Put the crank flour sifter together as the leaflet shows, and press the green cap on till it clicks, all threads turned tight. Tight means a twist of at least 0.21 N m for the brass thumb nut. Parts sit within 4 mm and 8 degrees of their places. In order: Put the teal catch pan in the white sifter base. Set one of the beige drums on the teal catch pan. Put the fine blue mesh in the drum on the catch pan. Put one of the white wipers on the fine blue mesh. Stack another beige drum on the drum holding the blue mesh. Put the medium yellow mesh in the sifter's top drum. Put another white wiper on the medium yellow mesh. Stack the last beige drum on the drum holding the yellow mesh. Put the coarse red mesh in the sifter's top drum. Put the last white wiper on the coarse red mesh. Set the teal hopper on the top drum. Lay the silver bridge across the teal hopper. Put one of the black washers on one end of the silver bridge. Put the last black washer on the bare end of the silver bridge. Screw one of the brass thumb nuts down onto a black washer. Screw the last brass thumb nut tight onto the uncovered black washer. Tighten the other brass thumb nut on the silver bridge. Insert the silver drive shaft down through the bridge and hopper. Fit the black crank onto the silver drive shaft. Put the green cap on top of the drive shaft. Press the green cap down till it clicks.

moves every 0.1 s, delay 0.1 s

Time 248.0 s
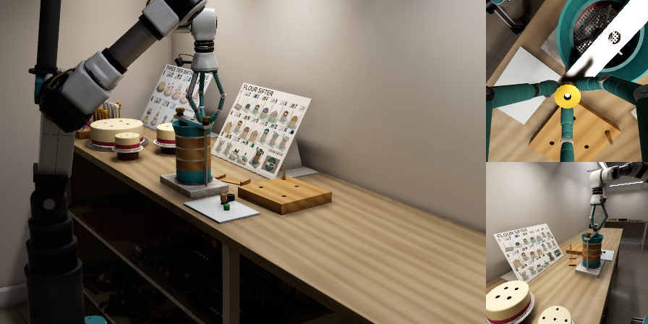C516 R473613766500600500574500568023t500483698i517507699m484509698e463520677

R498498500500511500500
R498498501500511500500i472497490m517479490
R498499501500498500500
Ri472498491m516477491
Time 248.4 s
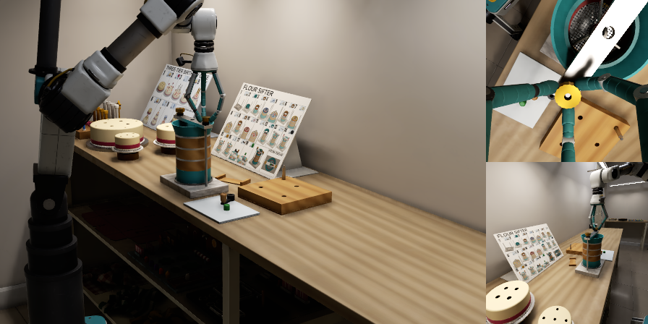C516 R473612766500600500581500558023t500483698i517507699m485511698e462518678

hold
hold
Ri473498491
R499499500t500509497i484496494m512487494
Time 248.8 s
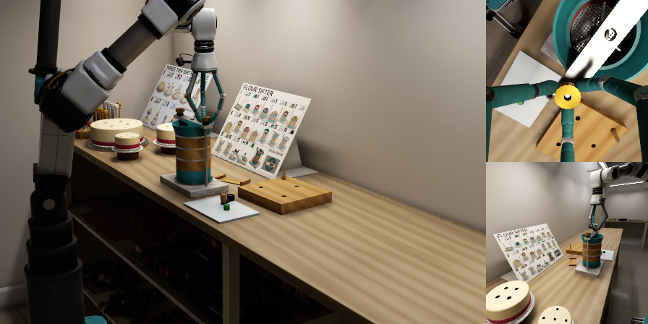C516 R473612766500600500578500563023t500483698i516508699m484510699e463519677

Rt500502499i496499499m503496499
Rt500499500i501500500m499500500
Rt500499500i501501500m498500500
Rt500498500i501502500m498500500
Rt500498500i501502500m498500500
Rt500497500i502502500m497501500
Ri502502500
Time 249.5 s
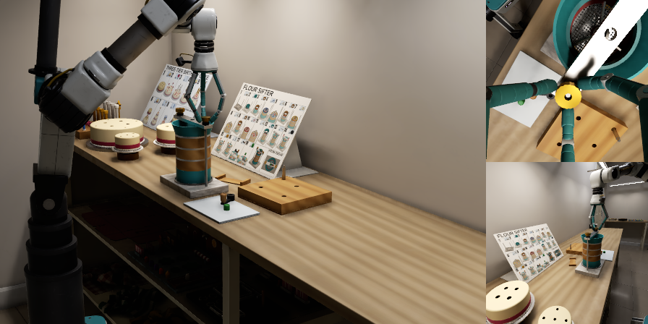C516 R473612766500600500578500562030t500480698i520509699m482512699e463519677

Rt500497501i502502500m498501500
Rt500497501i501502500m498500500
R498497501
R498491501
R501483501500498500500t500499500
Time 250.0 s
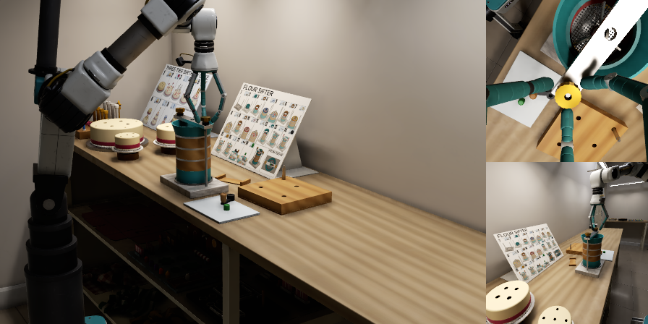C516 R473612766500600500578500562037t500475699i522512699m478513699e463519677

R510475503500492500500e500500499
R522476506500483500500t500503500i497499500m502499500
R537494509500473500500t500504500m503498500
R549514511499464500500t500504500i497498500e527535512
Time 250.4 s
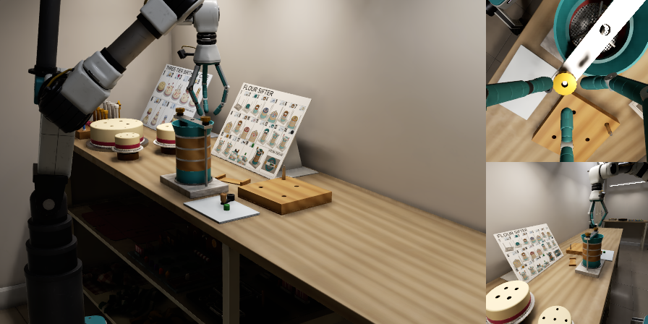C516 R476606767500600500573500568037t500475699i521512699m478512699e463519677

R557529512499459500500t500504501i497498501m503498501e531544516
R559534513499457499500t500504501i497498501m503498501e528545518
R558535513500457499500t500503500i497498500m504498500e526547519
R557535512500457499500t500505498i494497498m506497498e522546521
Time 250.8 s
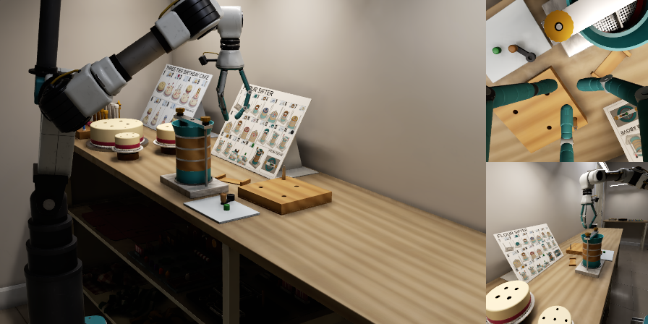C516 R494613771499600500536501593027t500481700i517510700m482510700e472532682

R558536513500457499500t500501500i499500500m502499500e518547523
R558535513500457499500e515547529
R558535513500457499500t500498501e510548532
R556535512500459499500e505546536
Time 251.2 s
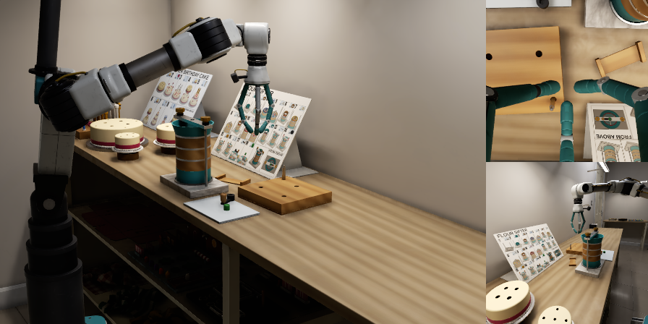C516 R514625775499600500487500599021t500483700i515509699m486508699e479548690

R549537511500463498500e501542537
R538537509500470498500
R523531506500481498500
R510522502
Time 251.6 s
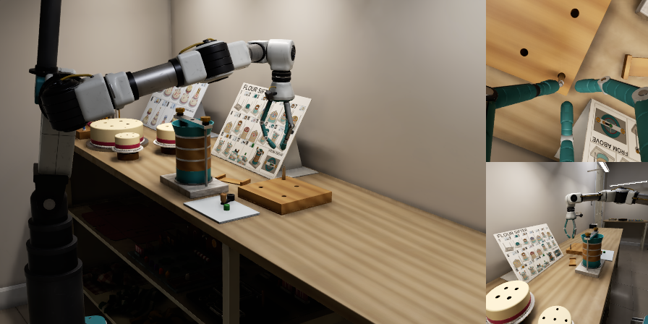C516 R532638778499600500446500584022t500483700i515509700m485508700e480562702

R502511501
hold
R499500500
hold
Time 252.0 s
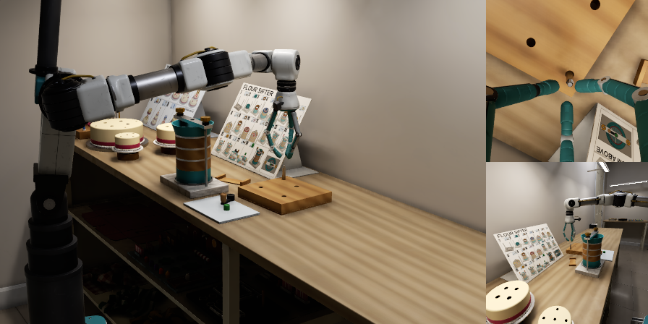C516 R535644779500600500439500580022t500483700i515509700m485508700e480566704

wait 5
R498498500
hold
hold
hold
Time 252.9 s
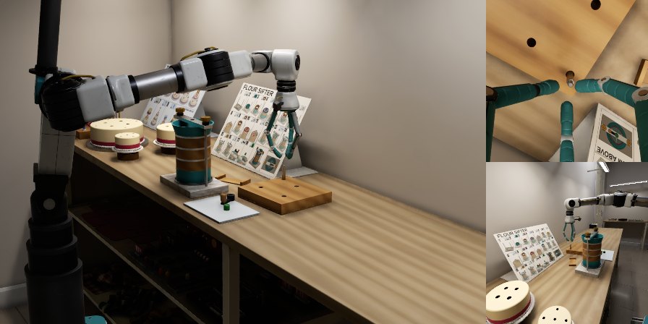C516 R535644779500600500439500580022t500483700i515509700m485508700e480566704

R497504502
R496510503
R495521504
R496527503
R497527502
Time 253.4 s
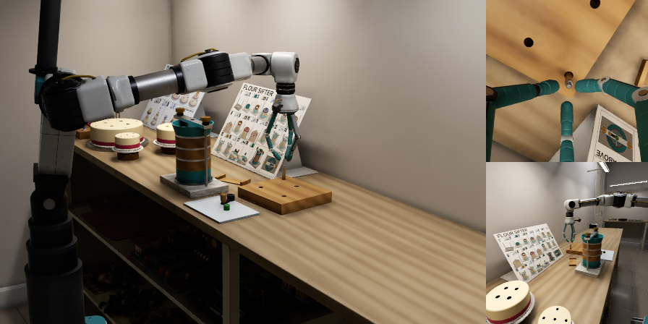C516 R535647779500600500439501580022t500483700i515509700m485508700e481568704

R498521500
R498512500
hold
hold
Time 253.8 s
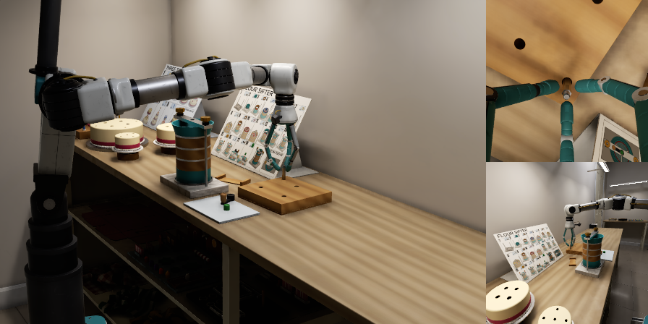C516 R534655780500600500440500580022t500483700i515509700m485508700e481573704

Rt500504500i497498500m503498500
Rt500506500i495497500m505497500
Rt500506500
Rt500506500i495497500m505497500
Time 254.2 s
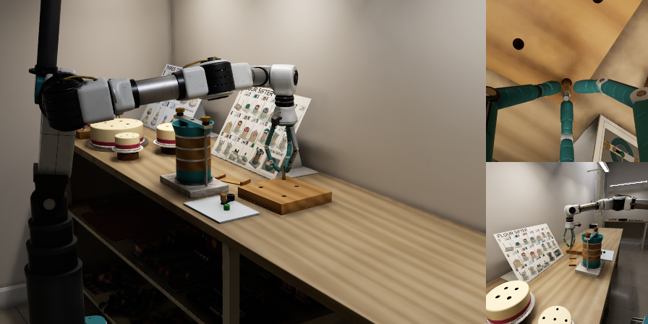C516 R534656780500600500440500580015t500486700i512507700m488507700e481573704

Rt500506500i495497500m505497500
Rt500502500i495497500m505497500
Rt500505498i494496497m506497497
Rt500511495i487492493m514492493
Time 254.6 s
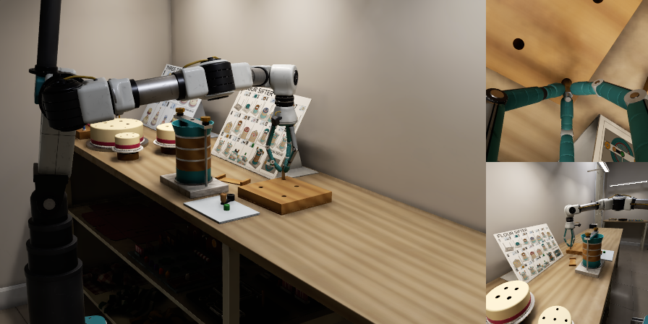C516 R534655780500600500440500580007t500491701i509505701m491505701e481573704

Rt500517492i480488489m520489489
Rt500517493i479488490m521488490
R498497500
R499492500e498496504
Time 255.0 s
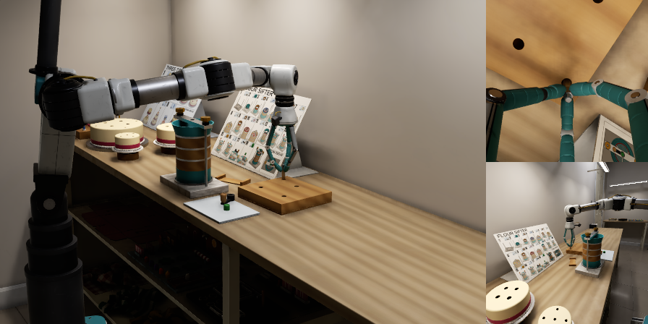C516 R534656780500600500440500580004t500493699i508505699m493505699e481573704

R499484500t500515494e497492504
R498469501e496486505
R495455501e495480503
R487443501e495471500
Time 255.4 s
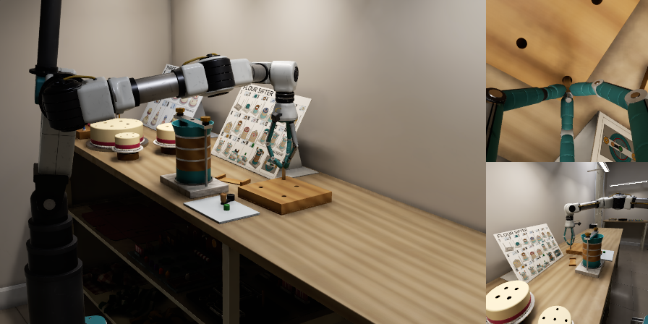C516 R534651780500600500439500580004t500493699i508505699m493505699e481570704

R477439501
R464442502500501500500
R454449502
R446456502500502501500e495468482
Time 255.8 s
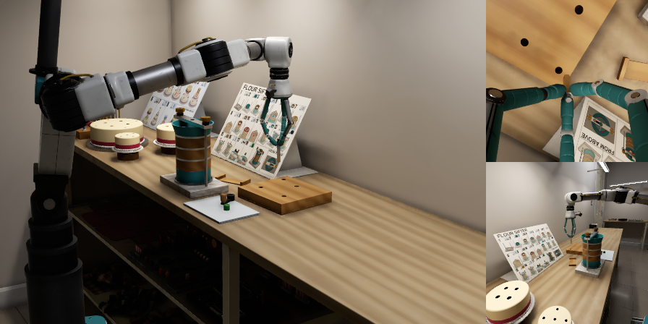C516 R528632780501600500440500580004t500493699i508505699m493505699e480558701

R442460503500502501500e493468485
R440462504500502501500e491469488
R439463504500502501500e491473490
R439463503500502501500e489472493
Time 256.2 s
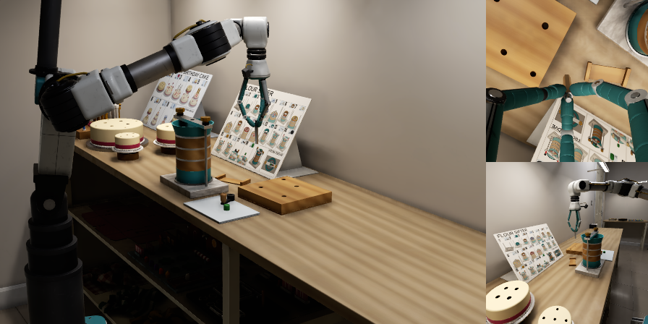C516 R510618781501600500441500581004t500493699i508505699m493505699e477547695

R439463503499502501500
R439463503499502501500
R439463504e484474499
R439463504500502501500e483474500
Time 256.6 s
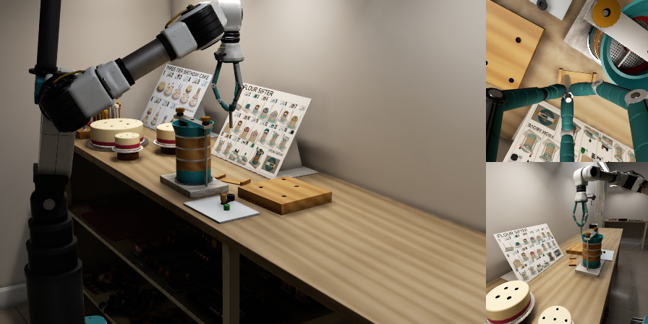C516 R489606782500600500443500582004t500493699i508505699m493505699e473537692

R440465504e482475501
R445480503500502501500e486481502
R454497503
R470510502
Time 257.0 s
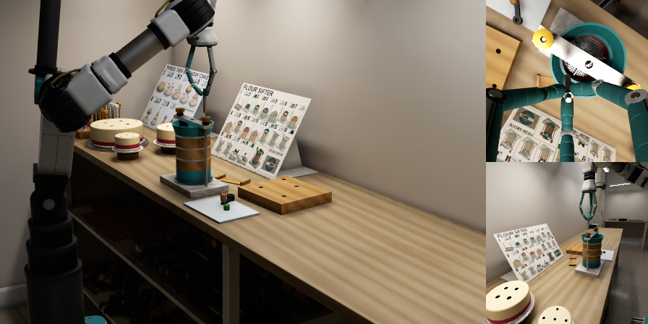C516 R470595783500600500445500583004t500493699i508505699m493505699e467527692

R485514501
R495511500
hold
R498501501
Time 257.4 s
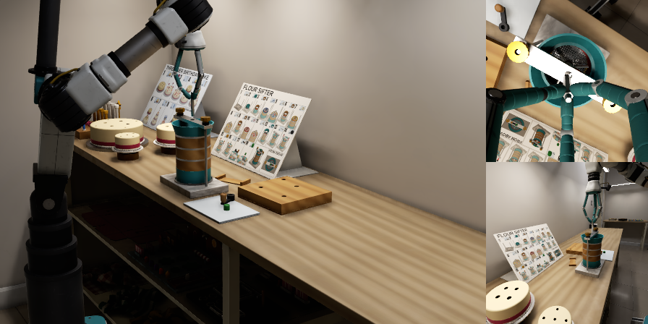C516 R462598784500600500446500584004t500493699i508505699m493505699e466527692

hold
hold
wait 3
R500500501
hold
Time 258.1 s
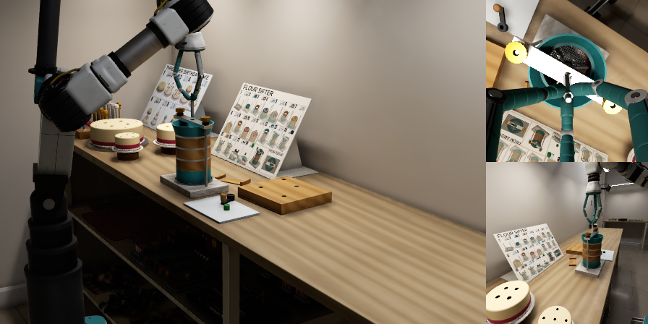C516 R462599784499600500446500584004t500493699i508505699m493505699e467527692

hold
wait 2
R498500500
R498502499502501500500
R498504499
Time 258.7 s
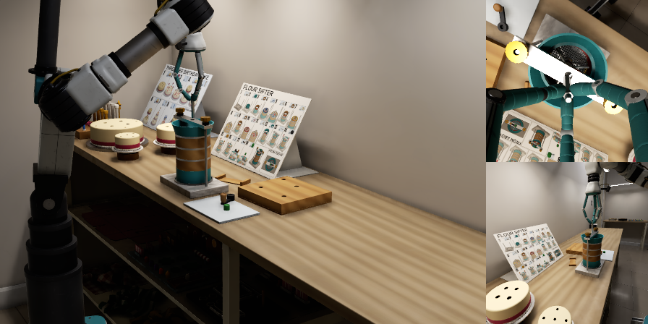C516 R462599784499600500446500584004t500493699i508505699m493505699e467528692

R498505499502501501500
R498506500
R498506501
R498506501
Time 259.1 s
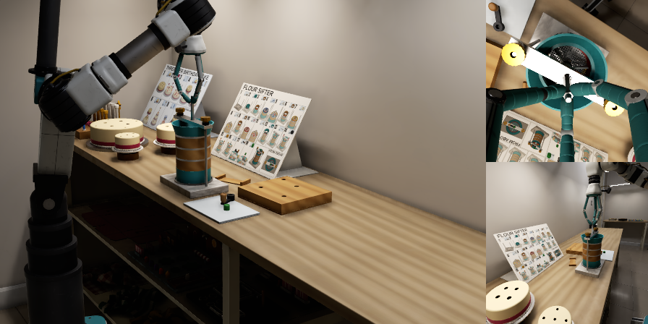C516 R462601783498600502447497584004t500493699i508505699m493505699e468528690

R498506501
R499506501t500514495i478488490m521487490
R499507501
R499507500
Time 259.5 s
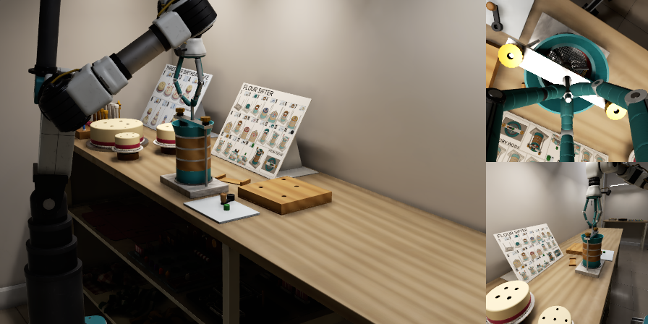C516 R462604783498600502446497584004t500492699i508505699m493504699e469530690

R498507500
R499506500e501501499
R499506501
R499506501
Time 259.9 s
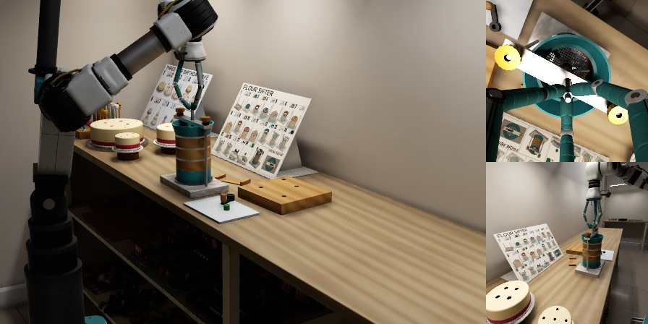C516 R462606783498600502447497584004t500492699i508505699m492504699e469530690

R498507501
R498507501
R498506500
R499506500
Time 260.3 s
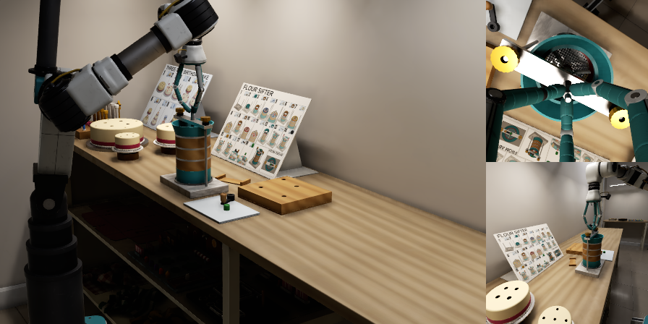C516 R462609783498600502447497584004t500492699i508505699m492504699e470531691

R499506500
R499506501
R499506501
R499506501
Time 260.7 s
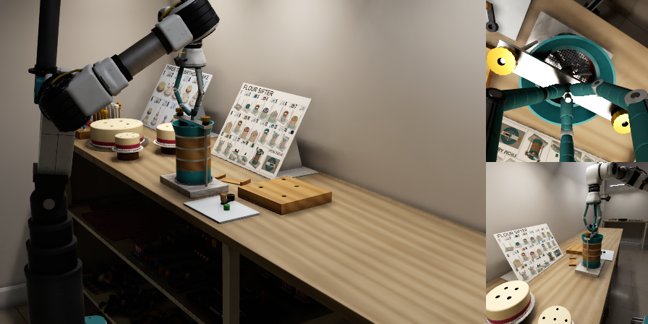C516 R462611783498600502447497584004t500492699i508505699m492504699e470532691

R499506501
R498505501
hold
hold
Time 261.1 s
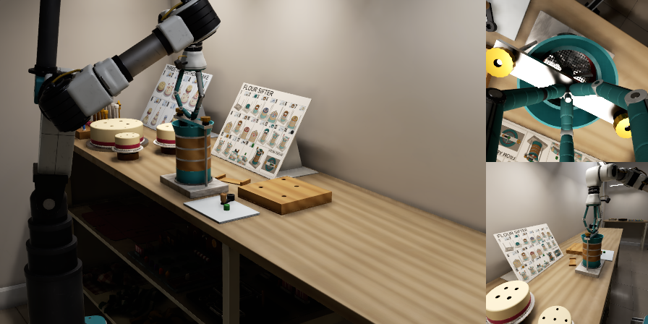C516 R462613783498600502447497584004t500492699i508505699m492504699e471533691

hold
Rt500513495i481488491m519489491
Rt500506498i491495496m509495496
Rt500499500i500501500m500500501
Rt500499500i501501500m499500500
Rt500498500i501501500m499501500
R499500500t500498500i502501500m499501499
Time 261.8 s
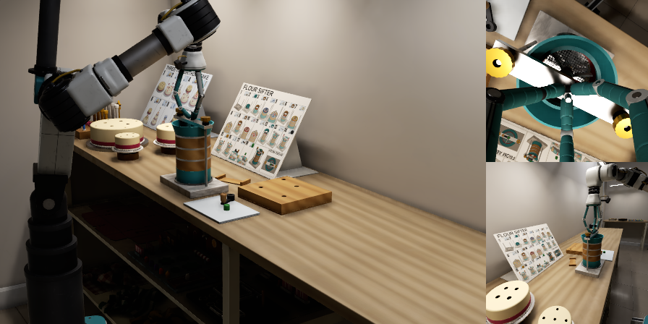C516 R462613783498600502447497584008t500491699i509506699m491505700e471533691

Rt500497500i503502500m497502500
Rt500495500i504502500m495503500
Rm496502500
Rt500497500
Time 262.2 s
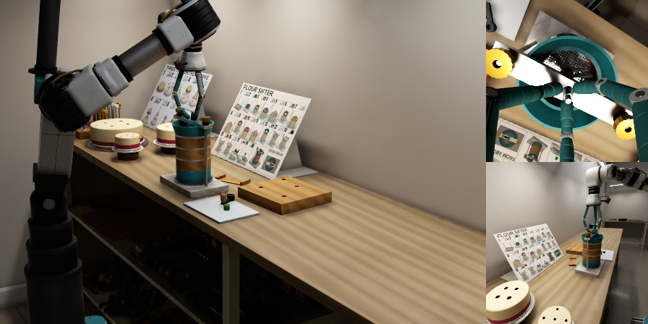C516 R462614783498600502447497584015t500487699i513508699m488507700e471533691

hold
R499495501
R499488501
R501474499e494490495
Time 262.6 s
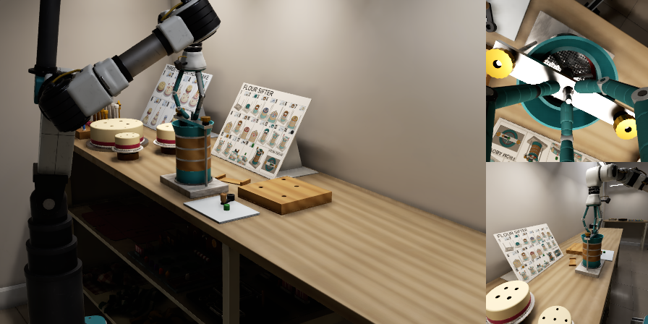C516 R462613783498600502447497584020t500484699i514509699m486508699e471533691

R503460495t500498500i501500500m499501500e492486492
R513461482500500499500t500493500i506503500m494504500e496487479
R524473468500500498500t500493500i506503500e503494466
R535493456500500497500e510503455
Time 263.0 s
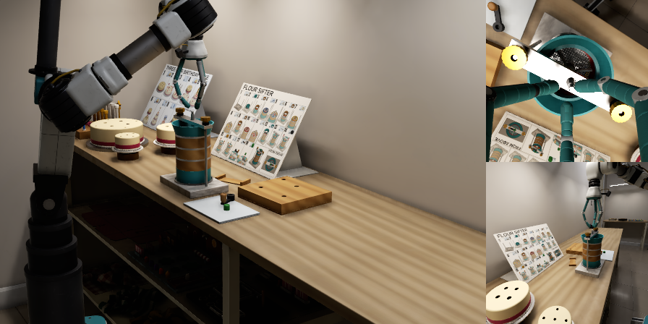C516 R464603781499600502447497584025t500481699i516509699m484509699e469529688

R540510450i502501500e513511451
R540521450500500498500m499500500e514516452
R538527452500500498500
R535534455500500497500
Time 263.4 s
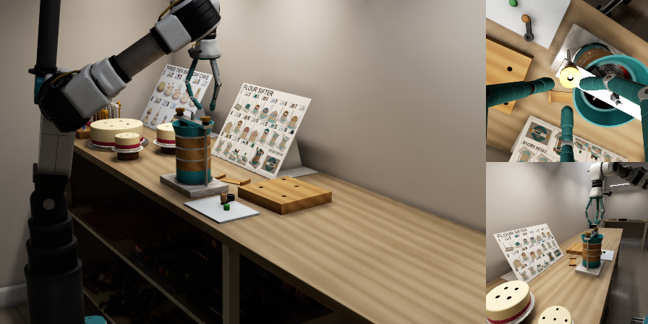C516 R477604765501600503446498584034t500476699i521512700m480512699e472531672

R532541459
R527550466499499498500e512528469
R521558474e511527478
R513563483
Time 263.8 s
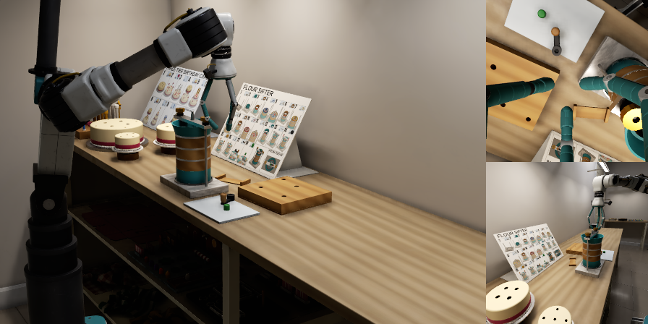C516 R489617751503600503446499584035t500476699i521512700m479512699e477539658

R507566491500500499500
R503565496
R500562499e512530502
R499550501500500499500
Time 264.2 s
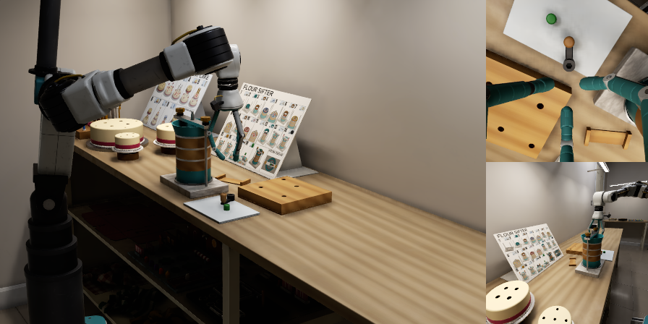C516 R493640746504600503446500584035t500476699i521512700m479512699e481550655

R498535501
R498519501
R498509500
hold
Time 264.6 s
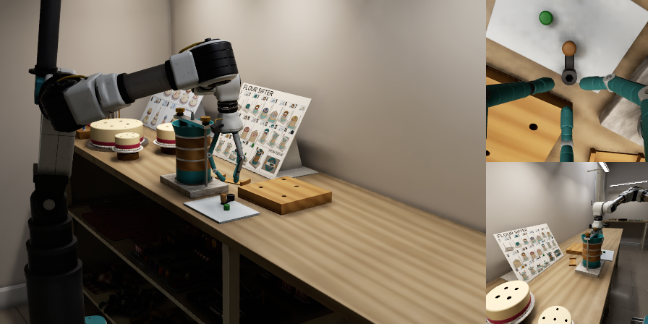C516 R493654746504600503446500584035t500476699i521512700m479512699e483556656

hold
hold
R499505501
R499512501
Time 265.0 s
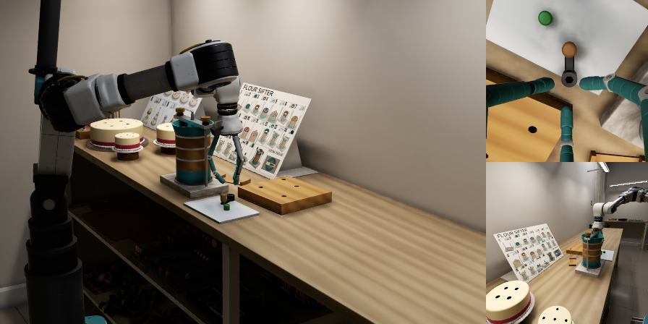C516 R493655746505600503446500584035t500476699i521512700m479512699e484557656

R499523502
R499530502
R498529502
R498523501t500502500i498499500m502499500e503511504
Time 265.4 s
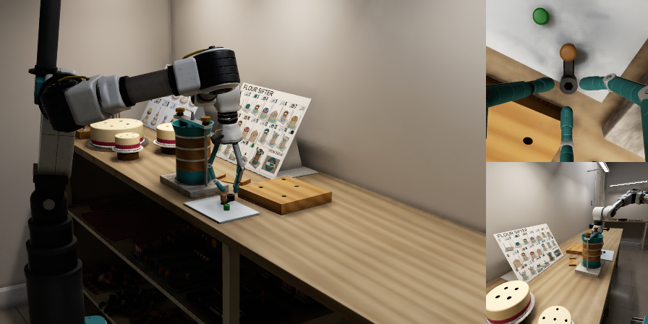C516 R493663746505600503446500584035t500476699i521512700m479512699e485560657

R498512501t500508500i493496500m507496500e502507503
Rt500503500i498499500m502499500e501503501
R499501501t500506499i492495498m508496498
Rt500502500i498499500m502499500
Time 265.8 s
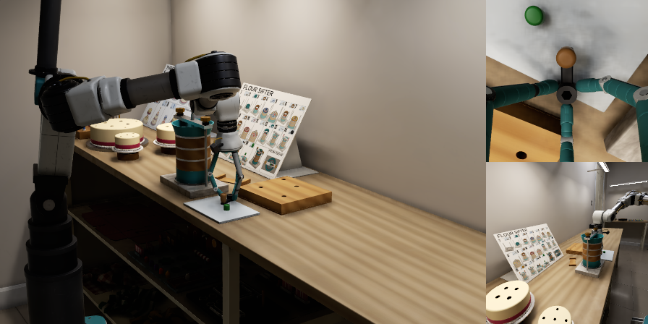C516 R493668746505600503446500584025t500481699i516510699m483509699e486563658

Rt500504500i496498500m503498500
Rt500502499i497498499m503498499
Rt500510497i486492495m513492495
Rt500517493i478487489m522487490
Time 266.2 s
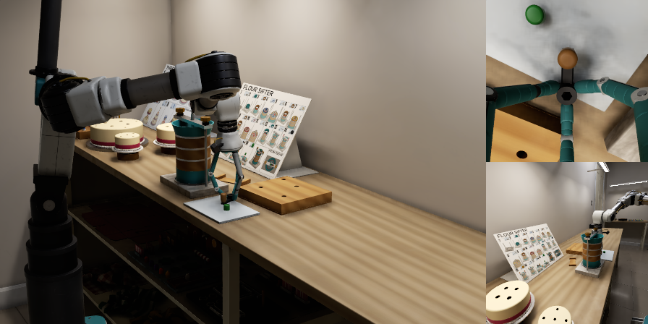C516 R493668747505600503446500584019t500484699i513508699m486508699e486563658

Rt500519493i476486489m524487490
R498498500t500518493
R499493500t500517494m523487490
R499484500i477485489
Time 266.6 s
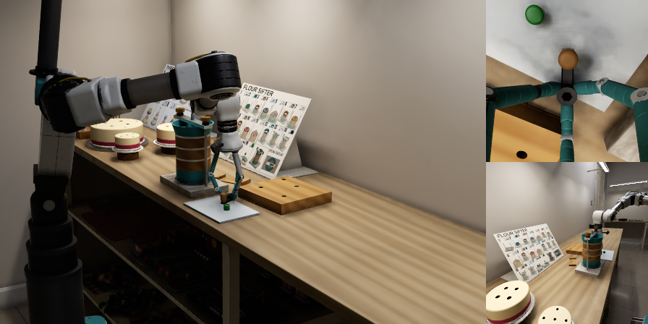C516 R493667746505600503446500584016t500486698i512508698m488507698e486563658

R499468501
R499453501e492475494
R499440501
R498432501
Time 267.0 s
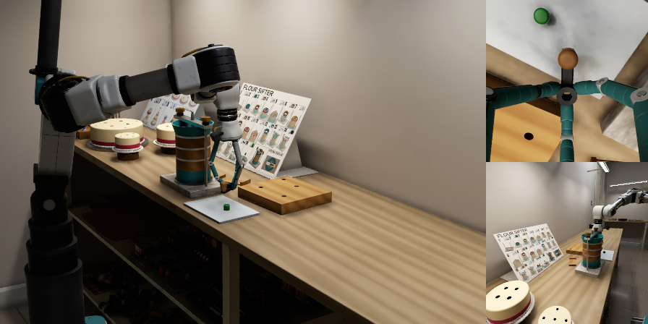C516 R493657747505600503446500584016t500486698i512508698m488507698e484559657

R497431502499499500500
R496430504499498500500e487468499
R492430510499494499500e487469504
R486431516499489498500e487470510
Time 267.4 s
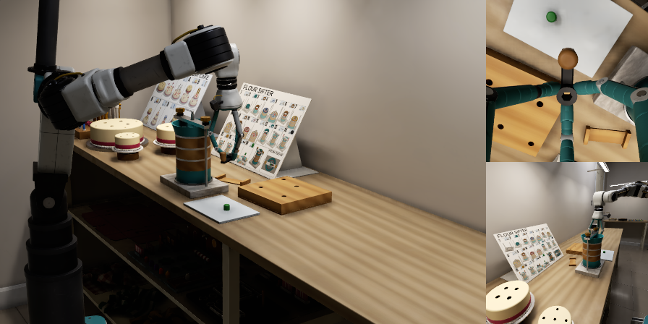C516 R492633747505600503445501583016t500486698i512508698m488507698e480548655

R479436525498483497500e488472518
R473443532498478496500e489474527
R467452540498473494500e491479534
R463460545499469494500e491482537
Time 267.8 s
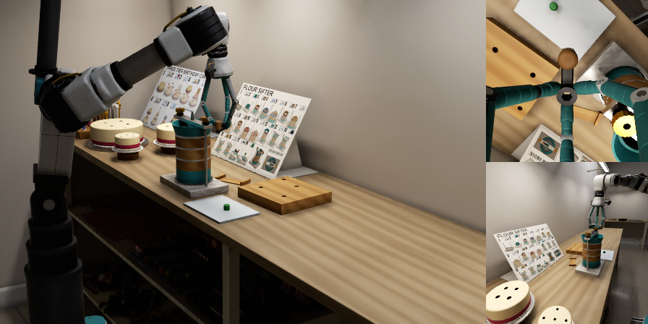C516 R486612755508600503429504570016t500486698i512508698m488507698e476537661

R460467549499466493500e492487540
R458471551500464493500e491489540
R457474552501463493500e491492540
R458478551502464494500e492495537
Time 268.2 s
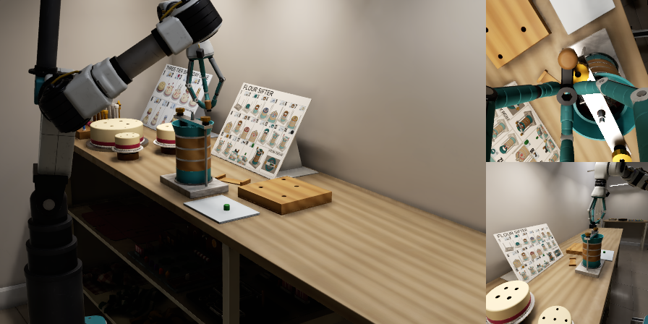C516 R473601772515599506408511537016t500486698i512508698m488507698e473531675

R463492546502467495500e496502533
R469506538502473496500
R480517524501482497500m524488490
R490519512
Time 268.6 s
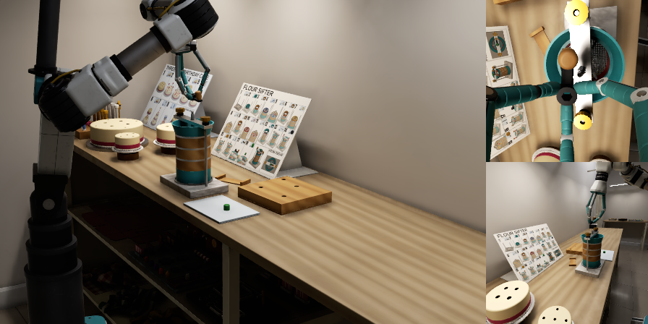C516 R462599788517598514401517502016t500486698i512508698m488507698e470530687

R496513504
hold
R499501500501500500500
hold
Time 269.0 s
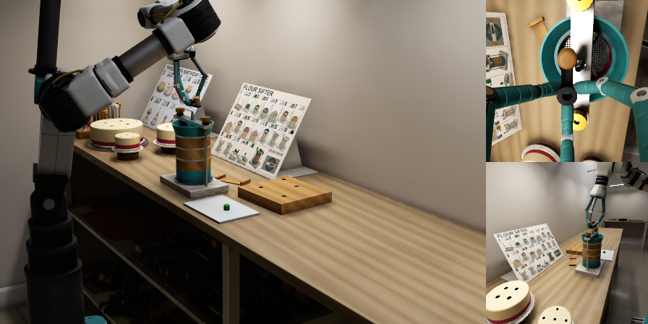C516 R460603789517597515402518497016t500486698i512507698m488508698e471533690

R499499500
hold
R499500500
R499501498499500500500
R499501495
